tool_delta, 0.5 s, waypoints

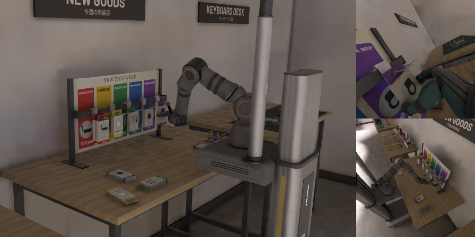R -65 469 2119, -78 20 59, 59 -3 80, 52, tips 13 6 104, 17 71 105, 4 71 105. Base. Camera 622, 1 22 97, 100 -3 0

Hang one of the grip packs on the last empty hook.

R500500500500500500506t500497500i500502500m500504500 B500500500
